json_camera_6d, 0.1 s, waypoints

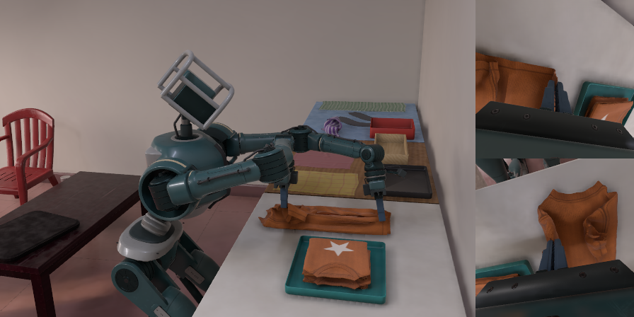R 156 151 1777, 4 95 30, 26 -30 92, 2. L 467 190 1711, 14 99 -5, -24 -1 -97, 4. Base. Camera 781, -3 -95 -31
{"right": {"position": [0.156, 0.151, 1.777], "rotation": [-0.965, -0.045, 0.257, 0.258, -0.301, 0.918], "gripper": 0.002}, "left": {"position": [0.467, 0.190, 1.711], "rotation": [0.960, -0.146, -0.239, -0.244, -0.013, -0.970], "gripper": 0.004}, "base": [0.000, 0.000, 0.000]}

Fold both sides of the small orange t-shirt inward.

{"right": {"position": [0.161, 0.153, 1.793], "rotation": [-0.966, -0.045, 0.256, 0.257, -0.307, 0.916], "gripper": 0.000}, "left": {"position": [0.469, 0.191, 1.720], "rotation": [0.960, -0.146, -0.238, -0.244, -0.019, -0.970], "gripper": 0.006}, "base": [0.000, 0.000, 0.000]}
